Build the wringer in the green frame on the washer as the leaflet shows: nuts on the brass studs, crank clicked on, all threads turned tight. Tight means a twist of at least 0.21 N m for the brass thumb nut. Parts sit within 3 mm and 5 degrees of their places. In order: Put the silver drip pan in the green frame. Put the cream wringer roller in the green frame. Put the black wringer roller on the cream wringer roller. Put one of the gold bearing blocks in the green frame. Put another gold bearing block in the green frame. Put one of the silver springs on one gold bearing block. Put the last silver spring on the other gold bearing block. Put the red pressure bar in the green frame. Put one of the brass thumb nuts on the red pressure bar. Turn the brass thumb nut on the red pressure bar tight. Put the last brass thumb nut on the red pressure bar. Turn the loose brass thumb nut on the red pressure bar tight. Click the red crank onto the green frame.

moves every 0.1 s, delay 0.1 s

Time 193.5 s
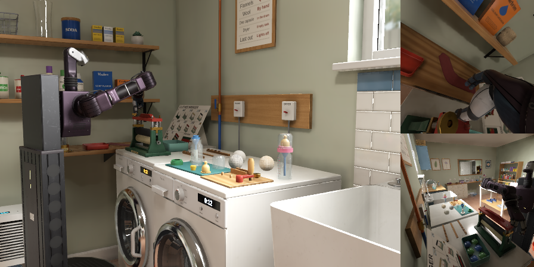C505 R403522816500600500482500598054t511511605i520577606m505578605r492533555l482533550e432477730

R496500486t501488499
R490500488t504487499
R486499493t507489499
R484499498t510493500
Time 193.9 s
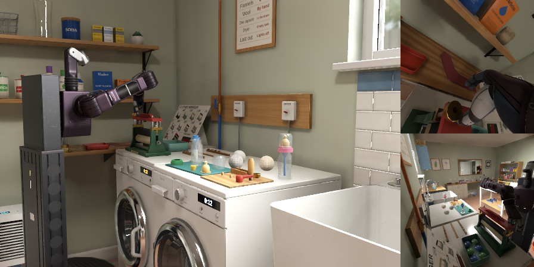C505 R403522811500600500482500598063t504502604i520577606m505578605r492533555l482533550e434476727

R484499504t511498500
R486499508t511502501
R491499512t509506501
R496500514t503508501
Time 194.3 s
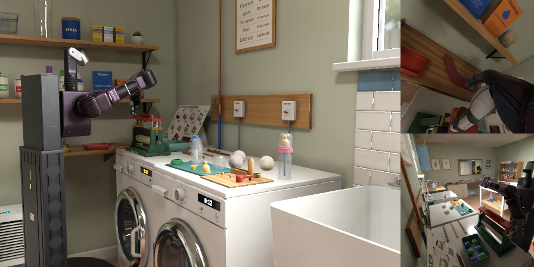C505 R399522811500600500482500598073t515492603i520577606m505578605r492533555l482533550e432475728

R502500513t499508501
R507501509t496507501
R510501505t494505500
R513501501t492504500
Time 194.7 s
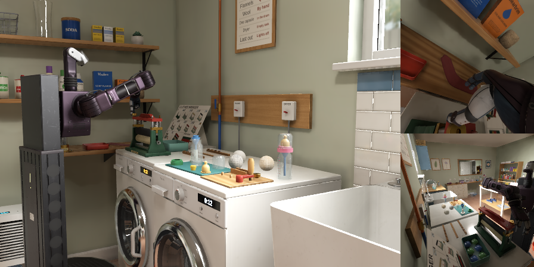C505 R398522816500600500482500598065t521500604i520577606m505578605r492533555l482533550e430476732

R513501497t490501500
R511501492t488497500
R507501488t489493500
R502501485t491489499
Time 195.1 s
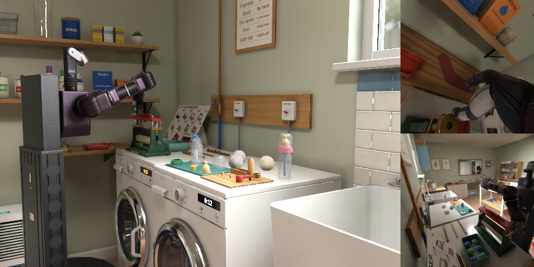C505 R403521816500600500482500598054t515511605i520577606m505578605r492533555l482533550e432478731

R496500485t496487499e503494490
R490500488t501487499
R487500493t505489499
R485500498t508493500
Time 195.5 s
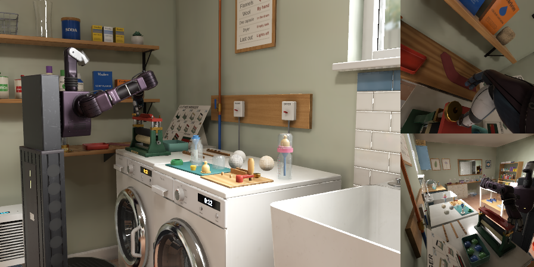C505 R403522811500600500482500598063t503502603i520577606m505578605r492533555l482533550e433476727

R485499503t511498501
R486499508t512501502
R490499512t512505502
R495500515t507509502
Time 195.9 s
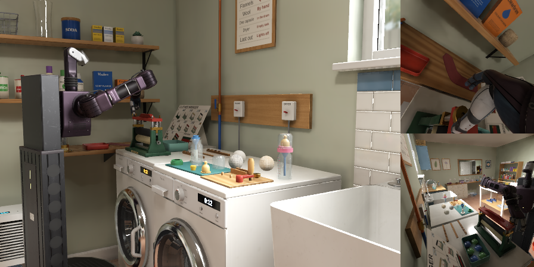C505 R399522811500600500482500598074t511490603i520577606m505578605r492533555l482533550e432475728

R501500513t502512501
R507500510t497512501
R511500506t495510501
R513501502t493507500
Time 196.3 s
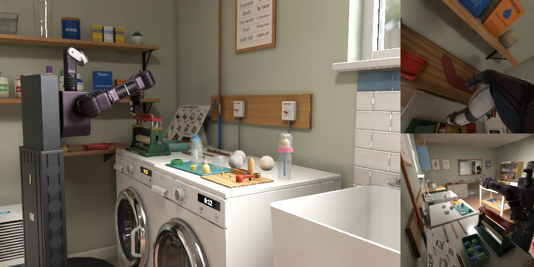C505 R398522816500600500482500598066t522499604i520577606m505578605r492533555l482533550e430476732

R512501496t491503500
R510501492t489499500
R506501488t489494500
R502501486t490489500
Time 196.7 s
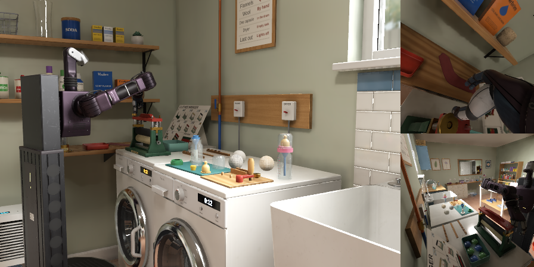C505 R403522816500600500482500598052t517513604i520577606m505578605r492533555l482533550e432478731

R499501487t494486499
Rt500484499e501495494
Rt504486499
Rt506490500
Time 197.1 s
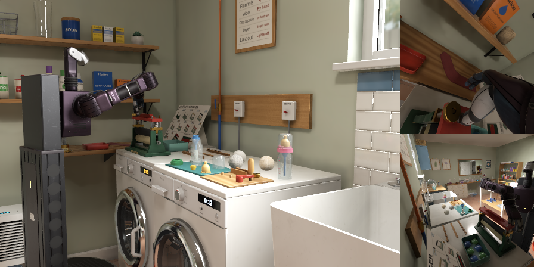C505 R404522812500600500482500598061t504504604i520577606m505578605r492533555l482533550e434477727

R497500500t506495500
R497500500t506499500
R494500497t506502501
R490499495t506503501
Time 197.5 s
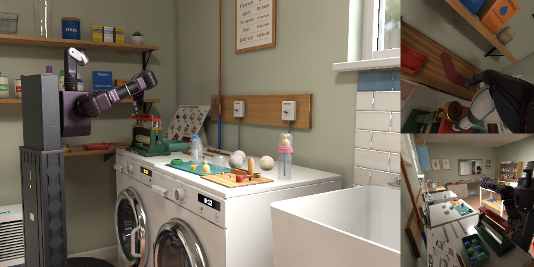C505 R404522812500600500482500598071t509494603i520577606m505578605r492533555l482533550e433476727

R486499497t506504501
R485499501t507506501
R486499507t507508501
R489499511t505509501
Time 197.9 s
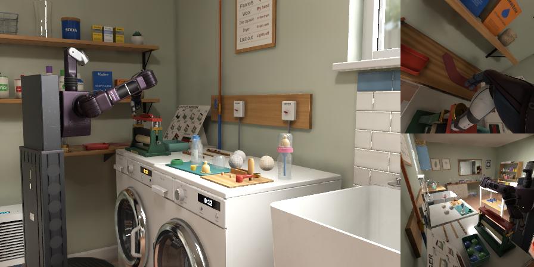C505 R400522810500600500482500598071t512494603i520577606m505578605r492533555l482533550e433475727

R495500513t501510501
R501501513t497509501
R506500510t496506500
R509500507t494503500
